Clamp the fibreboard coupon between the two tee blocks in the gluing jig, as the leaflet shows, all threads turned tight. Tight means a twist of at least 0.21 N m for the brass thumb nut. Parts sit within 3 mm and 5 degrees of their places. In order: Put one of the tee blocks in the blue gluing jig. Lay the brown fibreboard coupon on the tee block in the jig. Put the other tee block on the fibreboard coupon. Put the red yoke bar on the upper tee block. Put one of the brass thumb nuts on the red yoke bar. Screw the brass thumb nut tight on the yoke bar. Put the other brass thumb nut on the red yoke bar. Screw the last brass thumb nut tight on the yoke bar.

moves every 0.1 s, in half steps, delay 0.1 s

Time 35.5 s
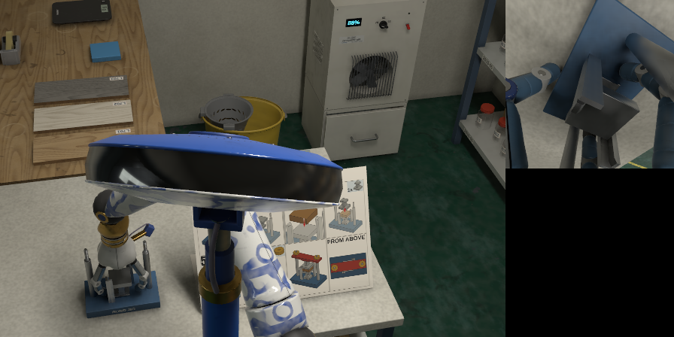C540 R431833542500600506518506402072t500456646i538522647m461522647e488722506

hold
hold
R500476498
R500448498
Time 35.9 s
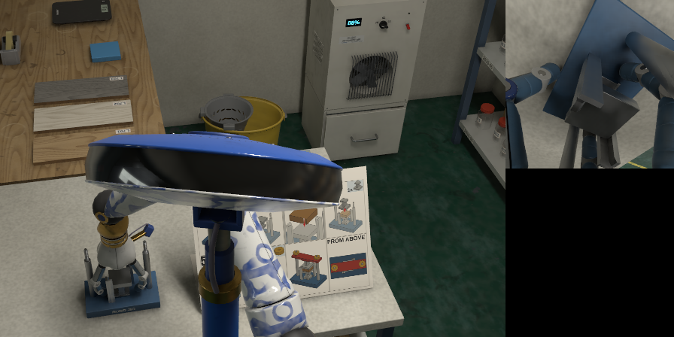C540 R431833542500600506518505402072t500456646i538522647m461522647e488722506

R502418500
R504402501500502500500
R506392499500506502500
R512390500502510502500
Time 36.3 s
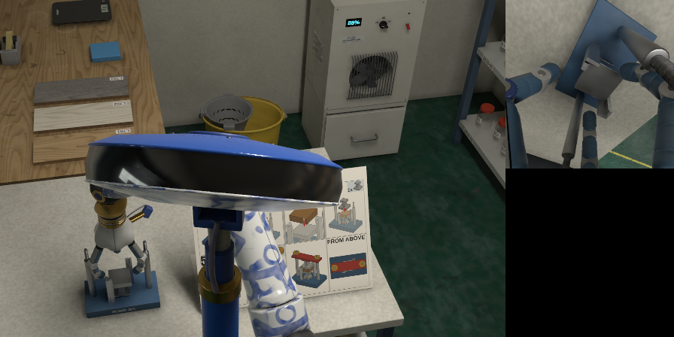C540 R431815542499600506517506402072t500456646i538522647m461522647e492716501

R524390503504518503500
R536394505504526503500t500502500i499499500m502499500
R548400505505538507500t500504499i495497499m505498499
R558408507506546509500t500501500i499499500m501500500
